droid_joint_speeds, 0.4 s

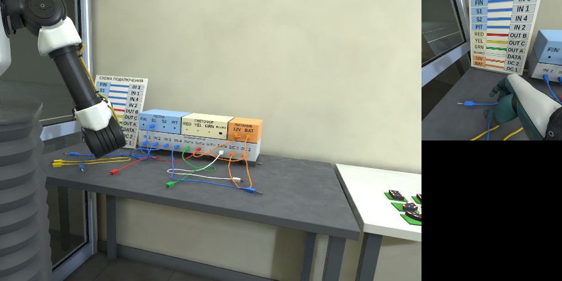R joints -13 23 114 13 -49 65, 445 -299 92, 39 48 -79, 77 -63 0, 16, tips 15 25 124, 15 69 125, 6 43 74, -10 40 66, -22 39 60. Torso joints 417. Base. Camera -870 -237 395, 88 -42 -23, -42 -91 6

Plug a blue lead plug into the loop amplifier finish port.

[0.31, -0.09, -0.35, 0.63, 0.01, -0.89, 0.82, 0.000, 0.000, 0.000, 0.000, 0.000, 0.000, 0.000, 0.000, 0.000, 0.000, 0.000, 0.000, 0.000, 0.000, 0.000, 0.000, 0.000, 0.000, 0.000]
